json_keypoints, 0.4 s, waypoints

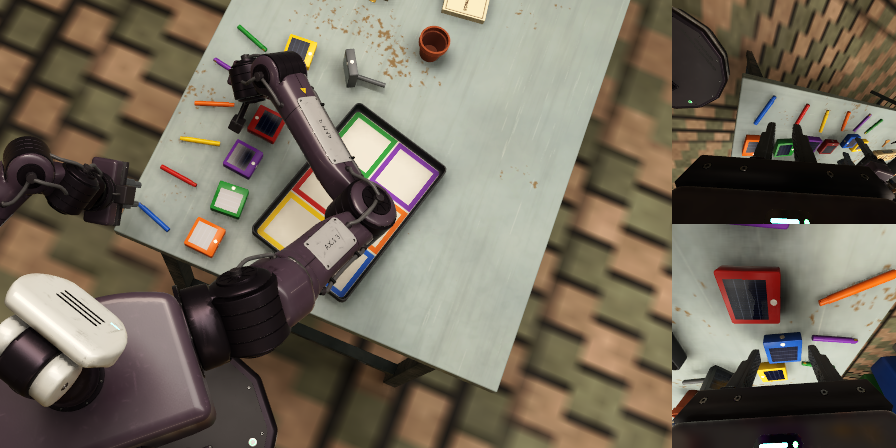R 570 -428 45, 34 -28 -90, 64 77 0, 68. L 406 -114 105, 14 -38 -91, 84 -44 31, 24. Camera -97 -174 1561, 22 -18 -96, -34 -94 10
{"right": {"points": [528.9, -394.2, 152.4, 541.6, -461.6, 44.5, 597.7, -393.6, 44.6]}, "left": {"points": [389.3, -68.5, 214.9, 424.5, -123.6, 111.9, 387.8, -104.4, 98.3]}}

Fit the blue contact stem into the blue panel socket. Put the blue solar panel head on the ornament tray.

{"right": {"points": [528.7, -394.5, 152.5, 541.4, -461.7, 44.6, 597.5, -393.7, 44.8]}, "left": {"points": [375.9, -121.1, 208.4, 390.2, -152.2, 91.3, 362.1, -119.0, 87.2]}}
